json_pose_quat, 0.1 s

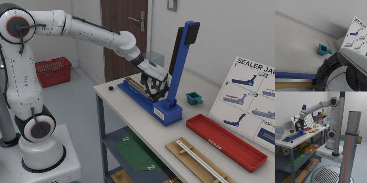R 582 52 76, 0 -1 -100, 93 -37 1, 15, tips 24 49 175, 33 86 177, 9 85 177, -14 60 80, -31 59 72. Base. Camera 98 -782 670, 37 77 -52, 90 -43 1
{"arm": {"position": [0.582, 0.052, 0.076], "rotation": [0.004, 0.829, 0.560, -0.001], "gripper": 0.015, "thumb": [0.024, 0.049, 0.175], "index": [0.033, 0.086, 0.177], "middle": [0.009, 0.085, 0.177], "ring": [-0.014, 0.060, 0.080], "little": [-0.031, 0.059, 0.072]}, "base": [0.000, 0.000, 0.000]}

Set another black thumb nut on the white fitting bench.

{"arm": {"position": [0.582, 0.052, 0.080], "rotation": [0.005, 0.828, 0.560, 0.001], "gripper": 0.000, "thumb": [0.020, 0.061, 0.171], "index": [0.032, 0.079, 0.175], "middle": [0.009, 0.080, 0.175], "little": [-0.030, 0.059, 0.073]}}
